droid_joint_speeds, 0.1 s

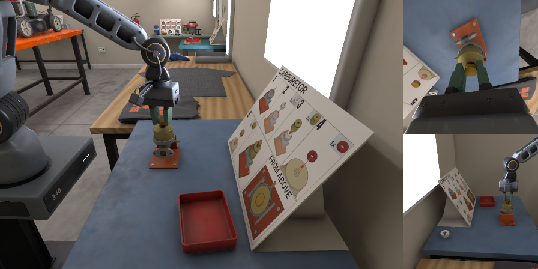R joints -14 13 111 0 56 -66, 452 99 135, 1 1 -100, -98 18 0, 25. Torso joints 460. Camera 591 -518 427, -3 87 -48, 100 4 0

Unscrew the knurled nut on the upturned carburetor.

[0.00, -0.01, 0.01, 0.00, -0.01, -2.06, 1.00, 0.000]
